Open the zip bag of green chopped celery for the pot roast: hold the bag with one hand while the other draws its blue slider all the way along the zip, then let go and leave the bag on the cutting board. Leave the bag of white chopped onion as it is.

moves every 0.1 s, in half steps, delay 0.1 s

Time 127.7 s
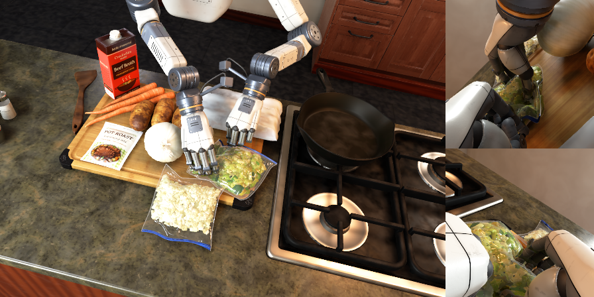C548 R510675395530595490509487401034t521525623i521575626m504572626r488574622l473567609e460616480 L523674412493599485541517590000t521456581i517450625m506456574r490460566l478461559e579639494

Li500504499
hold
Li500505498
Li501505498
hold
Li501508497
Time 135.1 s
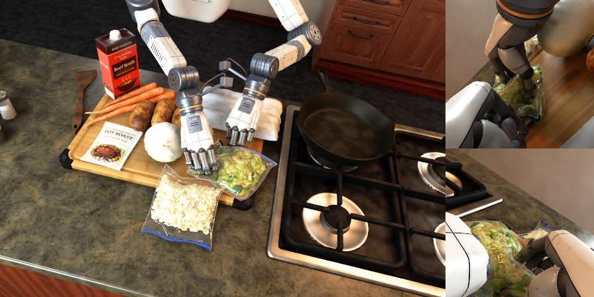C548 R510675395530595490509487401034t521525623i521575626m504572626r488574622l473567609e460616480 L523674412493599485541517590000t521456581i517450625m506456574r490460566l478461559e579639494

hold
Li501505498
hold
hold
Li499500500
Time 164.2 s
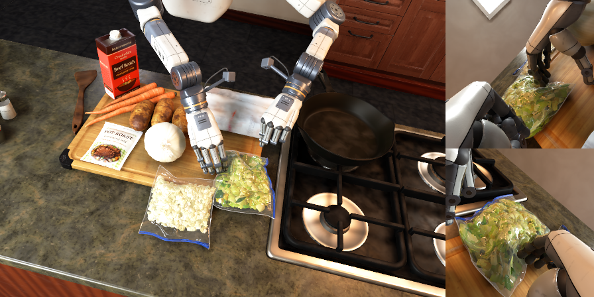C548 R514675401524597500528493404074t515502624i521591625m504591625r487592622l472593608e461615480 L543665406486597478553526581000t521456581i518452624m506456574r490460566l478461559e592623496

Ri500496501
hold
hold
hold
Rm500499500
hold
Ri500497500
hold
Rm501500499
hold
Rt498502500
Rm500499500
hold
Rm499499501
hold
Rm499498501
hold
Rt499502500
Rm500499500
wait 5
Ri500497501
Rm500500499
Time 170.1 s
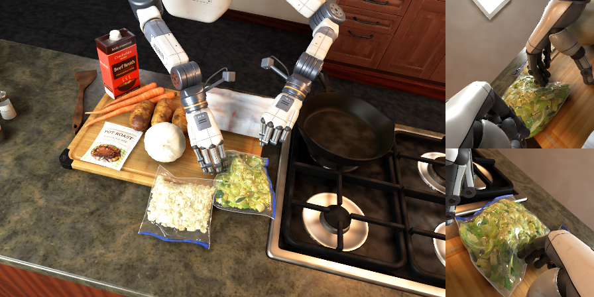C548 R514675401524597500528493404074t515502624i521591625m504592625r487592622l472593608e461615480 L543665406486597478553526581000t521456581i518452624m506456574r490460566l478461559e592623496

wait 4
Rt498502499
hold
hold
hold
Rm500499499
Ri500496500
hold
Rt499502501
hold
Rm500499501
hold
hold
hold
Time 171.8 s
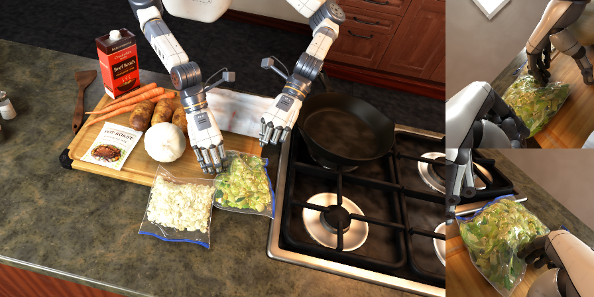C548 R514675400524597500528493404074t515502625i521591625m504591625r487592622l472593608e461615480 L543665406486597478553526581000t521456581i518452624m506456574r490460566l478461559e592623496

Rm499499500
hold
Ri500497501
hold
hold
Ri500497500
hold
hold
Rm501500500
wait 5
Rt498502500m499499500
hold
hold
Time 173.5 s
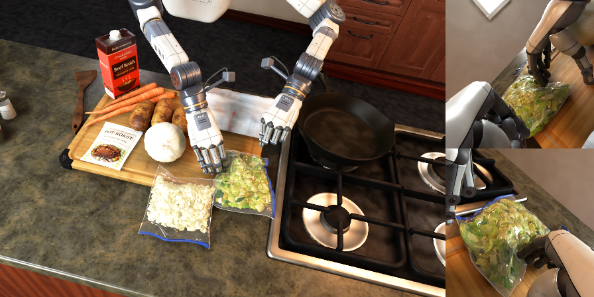C548 R514675401524597500528493404074t515502624i521591625m504591625r487592622l472593608e461615480 L543665406486597478553526581000t521456581i518452624m506456574r490460566l478461559e592623496

Ri500498500
hold
hold
hold
Ri499497500
hold
Rt499502499
Ri500497501
hold
hold
Rt498501500
Rt498501501
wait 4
Rm501500500
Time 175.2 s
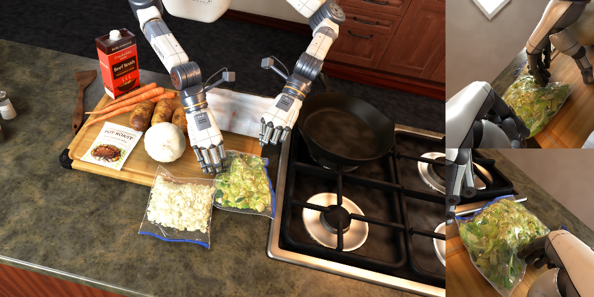C548 R514675400524597500528493404074t515503625i521591626m505592625r487592622l472593608e461615480 L543665406486597478553526581000t521456581i518452624m506456574r490460566l478461559e592623496

Rt499500500i500497500
hold
hold
Rm499499500
Ri500498500
hold
hold
hold
Rt498500500
hold
hold
hold
hold
Rt498499499
hold
hold
Rt498499500
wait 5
Rt498499501
hold
hold
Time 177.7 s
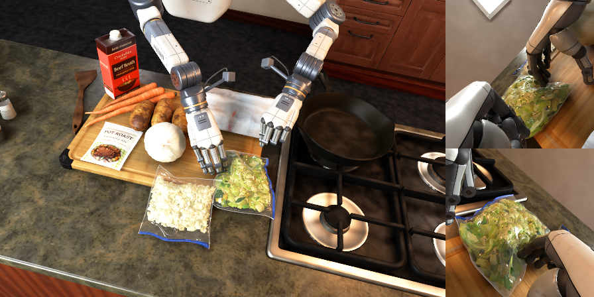C548 R514675400524597500528493404074t515503625i521591625m504591625r487592622l472593608e461615480 L543665406486597478553526581000t521456581i518452624m506456574r490460566l478461559e592623496

R498512502m500499501
hold
Rt499498499
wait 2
Rm500499499
hold
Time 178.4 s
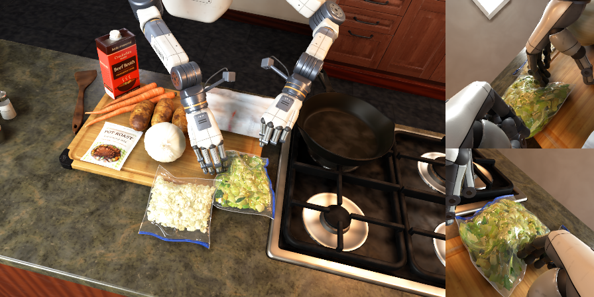C548 R514675400524597500528493404074t515502624i521591625m504591625r487592622l472593608e461615480 L543665406486597478553526581000t521456581i518452624m506456574r490460566l478461559e592623496

hold
Rm499500500
hold
Ri499498501
hold
Rt499498500
Ri500498500
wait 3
Ri501498500m501500500
hold
hold
R496500502 L510492486500504500500
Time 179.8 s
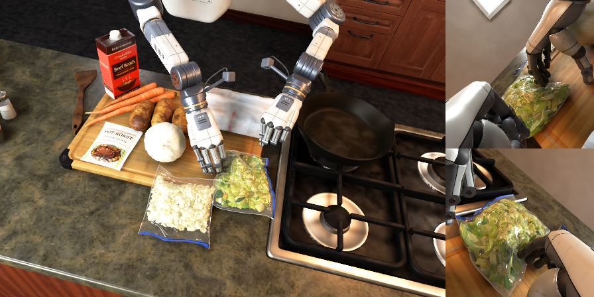C548 R514675400524597500528493404074t515503624i521591626m504591625r487592622l472593608e461615480 L543665406486597478553526581000t521456581i518452624m506456574r490460566l478461559e592623496

R496488506 L521484471500510502500
R494478508t500499500i500497500 L527484453500518502500
R494474512t501501500 L529490441500522502500
R500476518500498500500i500501500m499500500 L521496445498518502500
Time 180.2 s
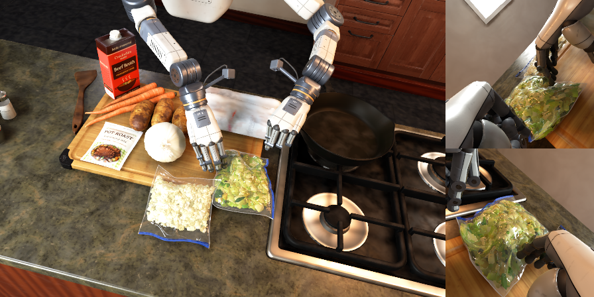C548 R513672402524597500528493404075t514501624i521589626m505591625r487592622l472593608e454614478 L548662399483596480560526575000t521456581i518452624m506456574r490460566l478461559e586625488

R507482522i500502500 L511502462498512500500
R506488516 L506504482498506500500
hold
L502500500500500498500
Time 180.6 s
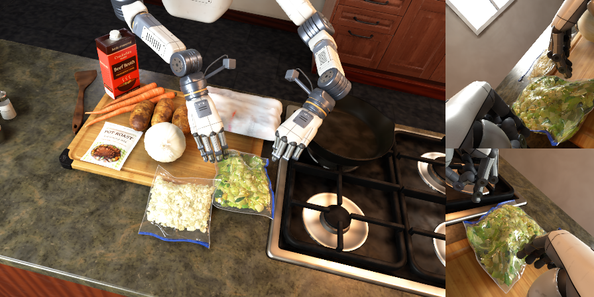C548 R514668405524597500529493404074t515502624i521591626m504591625r487592622l472593608e449613478 L550662392480596480566528570000t521456581i518452624m506456574r490460566l478461559e581625482

hold
L500500500500500500500
hold
hold
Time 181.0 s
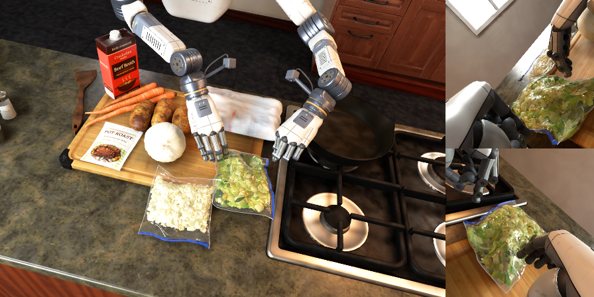C548 R514668405524597500529493404074t515502624i521591625m504591625r487592622l472593608e450613478 L550662392481596480566527570000t521456581i518452624m506456574r490460566l478461559e582625482

R500500500 L500500500
R500490500e502492502 L500490500e502486500
R500474500e502476502 L500474500e502470500
R500460502e502460500 L500458500e500458500
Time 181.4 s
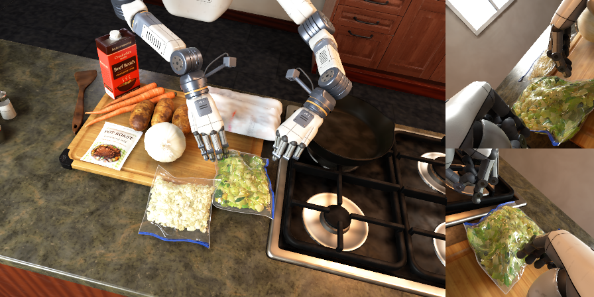C548 R514666405524597500529493404074t515502624i521591625m504591625r487592622l472593608e450610478 L550659392481596480566527570000t521456581i518452624m506456574r490460566l478461559e582622482

R500456502e500456500 L500456500e500456500
R500460500e502460500 L500462500e500460500
R500474500e502472500 L500474500e500472500
R500490500
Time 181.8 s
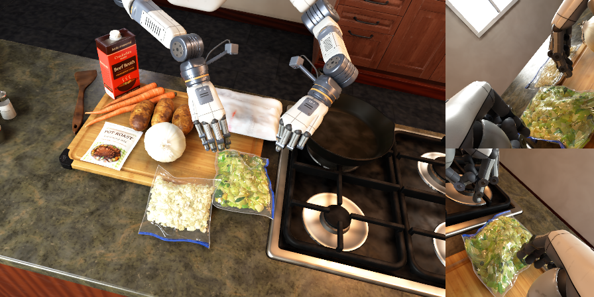C548 R514657405524597500529493404074t515502624i521591625m504591625r487592622l472593608e450602478 L550651392481596480566527570000t521456581i518452624m506456574r490460566l478461559e582614482

hold
hold
hold
hold
Rt509505501i500506499m500502500
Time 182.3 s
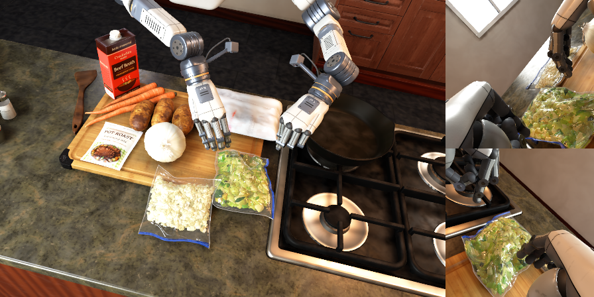C548 R514657405524597500529493404074t515502624i521591625m504591625r487592622l472593608e450602478 L550651392481596480566527570000t521456581i518452624m506456574r490460566l478461559e582614482

Rt537525498i501522494m500514501r500506500l500501500
Rt554551483i503535486m500533497r499520497l498505498
Rt545571464i504539478m501544488r496540486l493517490
Rt508575454i504526482m501539482r496543479l490523484
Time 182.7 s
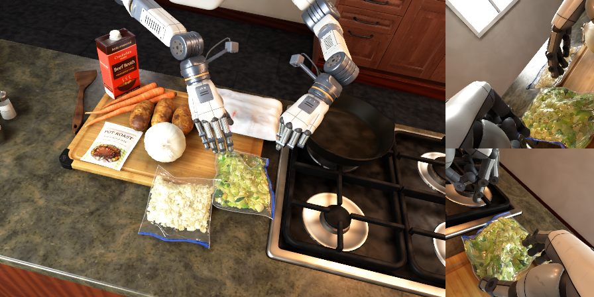C548 R514657405524597500529493404061t571550609i524626612m504625622r486614618l470600605e450602478 L550651392481596480566527570000t521456581i518452624m506456574r490460566l478461559e582614482

Rt485555464i502513489r497529481l491521483
Rt481528482i501508492m500511491r498512488
Rt492507496m500508493r499504495
Rt495502500m500506494l499504495
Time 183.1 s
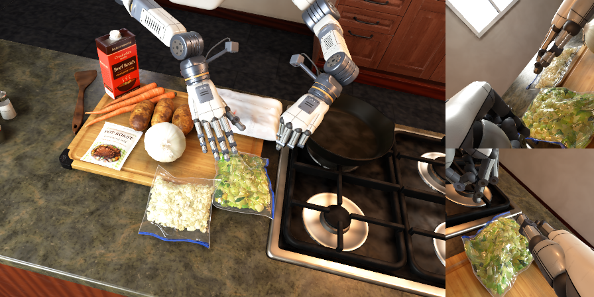C548 R514657405524597500529493404028t558603574i526642598m504650606r483642602l461618591e450602478 L550651392481596480566527570000t521456581i518452624m506456574r490460566l478461559e582614482

Rl499504496
Rr500499500e500488496
Rm500501499
R504500502r500499500l500500499e502488496
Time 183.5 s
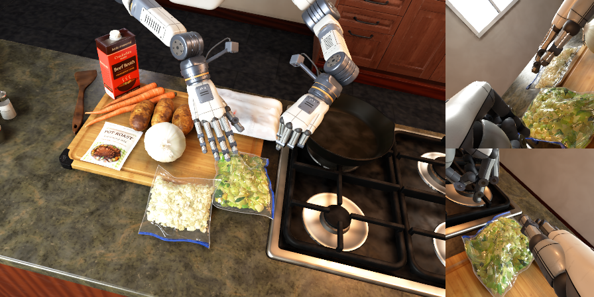C548 R514657405524597500529493404030t556604574i526643597m504653602r483640604l461621588e450600477 L550651392481596480566527570000t521456581i518452624m506456574r490460566l478461559e582613482

R514508512500498502500r500505494l500500499e506498500
R529514521498496502500l500499500
R541526533496494502500l499503496
R545536535494492502500r499504495l499504495e518530510
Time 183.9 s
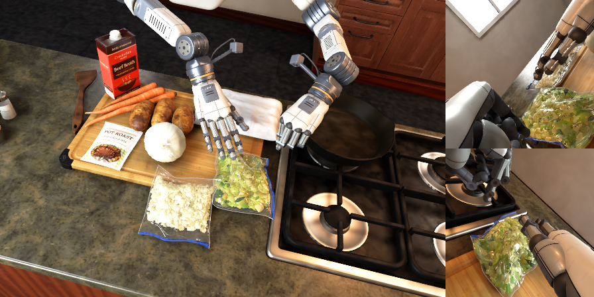C548 R519660409522597499531492405030t556604574i526643597m504654602r483641602l461619590e451601478 L550651392481596480566527570000t521456581i518452624m506456574r490460566l478461559e582614482

R541546531494490502500e522540515
R531546523494492502500
R518540516494494502500
R510536508
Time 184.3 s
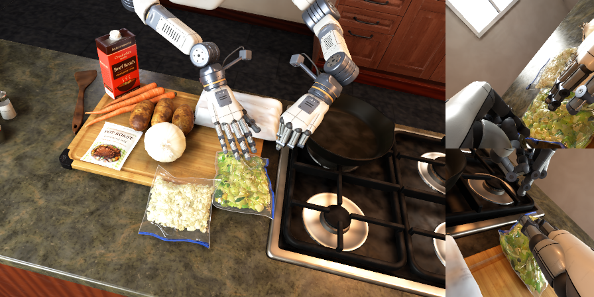C548 R526670415521598496537488408030t556604574i526643597m504654602r482642602l461620589e456608480 L550651392481596480566527570000t521456581i518452624m506456574r490460566l478461559e582614482

R502540500
R500542500
R500540500r500503496
R498536502r500499500
